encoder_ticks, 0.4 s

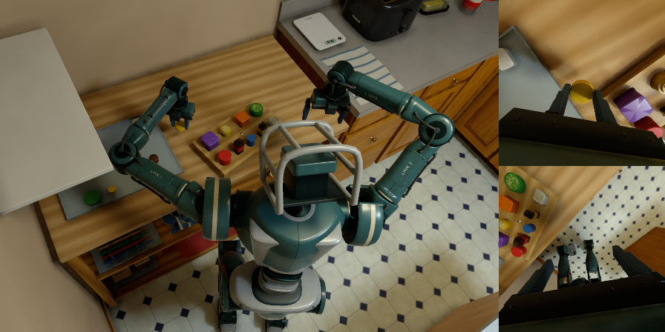R joints 149 29 -122 100 -41 87 -125, 386 -123 291, 1 0 -100, 0 -100 0, 110. L joints 86 63 -81 92 88 -95 17, 484 367 82, 1 0 -100, -21 -98 0, 42. Torso joints 333. Base. Camera -431 215 1299, 52 -8 -85, 0 -100 10
3742,2374,665,3191,1576,3033,631,110,3026,2759,1130,3093,3050,966,2243,42,333,0,0,2048

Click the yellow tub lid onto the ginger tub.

3741,2374,664,3193,1575,3031,632,110,3060,2634,1123,3130,3070,943,2407,32,334,0,0,2048
